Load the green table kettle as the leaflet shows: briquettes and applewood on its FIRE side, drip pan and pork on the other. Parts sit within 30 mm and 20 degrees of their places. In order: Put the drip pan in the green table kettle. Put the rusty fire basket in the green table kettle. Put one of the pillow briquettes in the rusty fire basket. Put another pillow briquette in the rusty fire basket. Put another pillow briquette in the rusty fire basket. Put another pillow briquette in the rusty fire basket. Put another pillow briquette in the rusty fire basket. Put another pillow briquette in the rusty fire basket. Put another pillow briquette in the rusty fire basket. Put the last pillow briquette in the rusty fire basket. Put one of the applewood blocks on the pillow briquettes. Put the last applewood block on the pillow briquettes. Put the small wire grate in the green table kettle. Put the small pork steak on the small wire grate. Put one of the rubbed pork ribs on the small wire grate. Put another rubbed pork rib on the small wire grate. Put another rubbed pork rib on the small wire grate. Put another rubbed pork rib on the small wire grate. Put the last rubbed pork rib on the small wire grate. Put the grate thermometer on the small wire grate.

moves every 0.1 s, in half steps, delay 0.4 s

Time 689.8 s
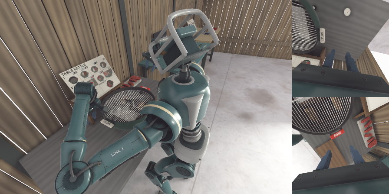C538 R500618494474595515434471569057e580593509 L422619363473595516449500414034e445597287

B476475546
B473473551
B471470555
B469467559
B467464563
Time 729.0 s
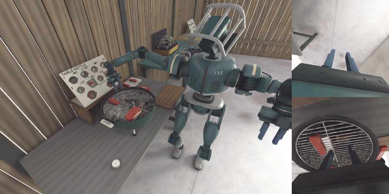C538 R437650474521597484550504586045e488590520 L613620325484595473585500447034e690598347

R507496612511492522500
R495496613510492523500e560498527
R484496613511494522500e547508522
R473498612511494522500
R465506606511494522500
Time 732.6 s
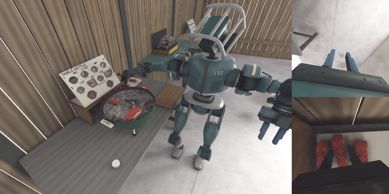C538 R415705568460591514534500594044e498628526 L613620325484595473585500447034e690598347

hold
R500500500500500500493
hold
hold
R500492500e511502506
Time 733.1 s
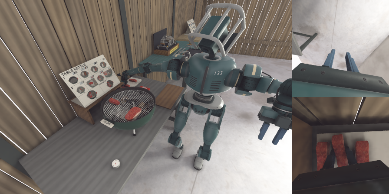C538 R415705568460591515534500594032e498628525 L613620325484595473585500447034e690598347

R501480498e517496516
R504460497e527478530
R508442493500502500500e535460541
R516426482e551444549
R527418466500502500500e557426550
R536414453500502500500
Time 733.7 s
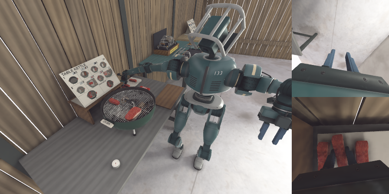C538 R415703567460591515534500594032e500628527 L613620325484595473585500447034e690598347

R540414442500504500500
R542416436
R543418435498504499500e553448519
R542418436
R541418435498504499500
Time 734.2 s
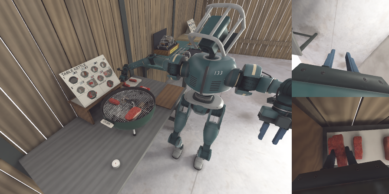C538 R420684560460590516535499594032e513612539 L613620325484595473585500447034e690597347

R540418433
R539422430498504499500e530466502
R537434425498504499500e523486503
R535448417498504499500e511494501
R533468407498506499500e495490497
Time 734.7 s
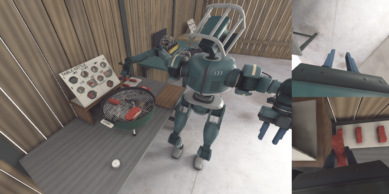C538 R432662543461590517538499592032e526596543 L613620325484595473585500447034e690598347

R529488398498506499500e479488493
R521500391498506499500e458494489
R511504388500506500500e437500483
R500504387500506500500e421496474
R489506388500506500500e407494462
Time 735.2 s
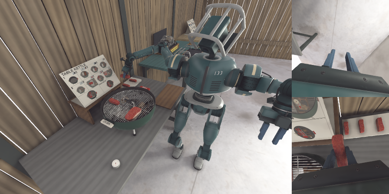C538 R441646522461590518542500591032e531590544 L613620325484595473585500447034e690598347

R479506390
R471506392500504500500
R463506395500506500500
R455504395500506500500
R449506399500506500500
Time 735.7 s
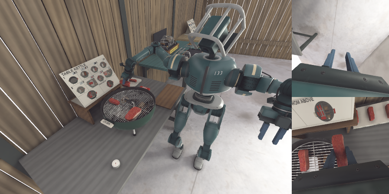C538 R443647492462590520547500588032e513588538 L613620325484595473585500447034e690598347

R447508402
R444512405499504502500
R445518410499504502500
R454524424500504500500
R463526442
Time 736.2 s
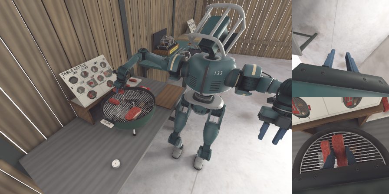C538 R433649464464591522551499586032e487596519 L613620325484595473585500447034e690598347

R477522466
R488516485499500502500
hold
hold
hold
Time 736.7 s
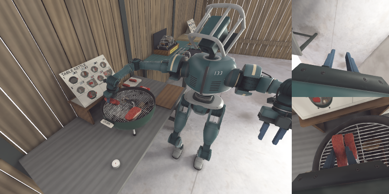C538 R420654442466591523555499584032e473607497 L613620325484595473585500447034e690598347

hold
R500506500
R501512498
R501520498
R501526498
R500528500
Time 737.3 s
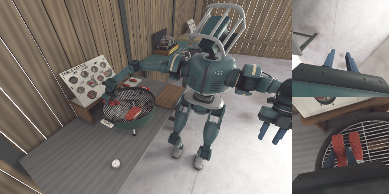C538 R419656440465591523555500584032e472609495 L613620325484595473585500447034e690598347

R500526500
R500520500
R500514500
R500506500499500502500
hold
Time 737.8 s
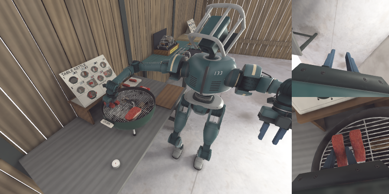C538 R419662440465591523555500584032e472610495 L613620325484595473585500447034e690598347

hold
R500502500501500498510
hold
hold
hold
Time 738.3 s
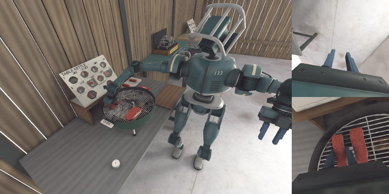C538 R419665440464591523555501584032e472610495 L613620325484595473585500447034e690598347

R500498500
R500492500
R500480500
R499462502
R502446505
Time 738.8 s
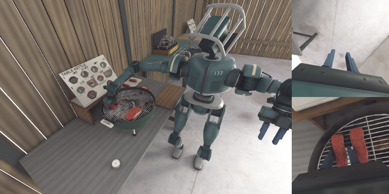C538 R419665440465591523555500584042e472610495 L613620325484595473585500447034e690598347

R509444523
R516450542501500503510
R526466570
R534480590502500501500
R536490604502500501500e556454588
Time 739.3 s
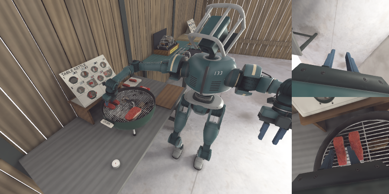C538 R419656441465591523555500584042e472609495 L613620325484595473585500447034e690598347

R535494606502500501500e567456587
R534494608502500501500e576456583
R533494610502500501500e581460574
R527494611501500503500e588464569
R525494612e588470557
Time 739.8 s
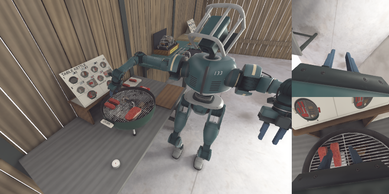C538 R427649463463590524554500584052e482599513 L613620325484595473585500447034e690598347

R520494612502500501500e586474547
R516494612504500502500e582480538
R512494615e578486532
R508492615501500503500e574494527
R501494614501500503500e563502522
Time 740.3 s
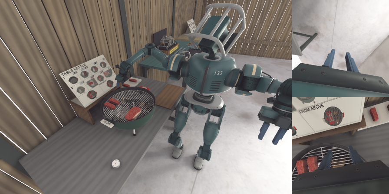C538 R434647492461589525554500584052e504589533 L613620325484595473585500447034e690598347

R495500613
R494512607501502503500
R492528602503500504500
R488548593
R486566587
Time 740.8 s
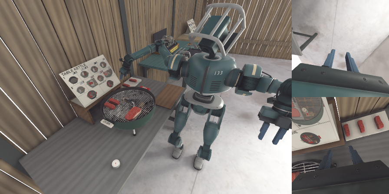C538 R436646523459587526554500584052e525586541 L613620325484595473585500447034e690597347

R485576580502502501500
R485578580503502504500e485546503
R482580577e481554501
R482580577
R481580576502498501500
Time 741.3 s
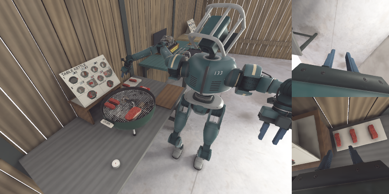C538 R434655546458587527554500584052e529590543 L613620325484595473585500447034e691598347

R481580571
R484574557501500503500
R488562541
R493544521
R496526507
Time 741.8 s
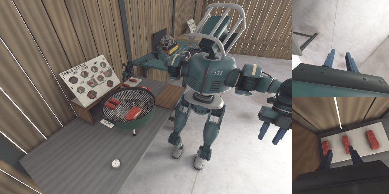C538 R429678570457585528554499584052e524603543 L613620325483595473585500447034e691597347

R497512501
hold
hold
hold
R500508500
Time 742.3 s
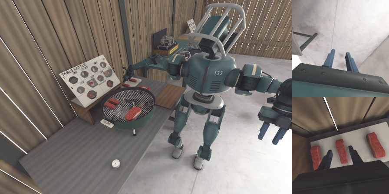C538 R427691578456585529554500584052e517614540 L613620325484595473585500447034e691597347

R500516500500498500500
R500528500500494500500
R500536500500494500500
R500534500500496500500
R498528499
R501526498
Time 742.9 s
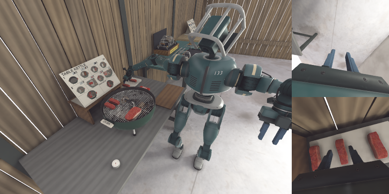C538 R427693578455585528553499585052e516616539 L613620325484595473585500447034e690597347

R501526498
R500520500
R499512502500500500493
R500508500
hold
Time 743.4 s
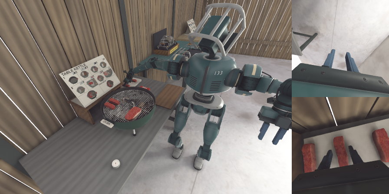C538 R427701578455585527551500586052e515622537 L613620325484595473585500447034e690597347

R500502500500500500493
hold
R500500500500500500493
hold
R500500500500500500493
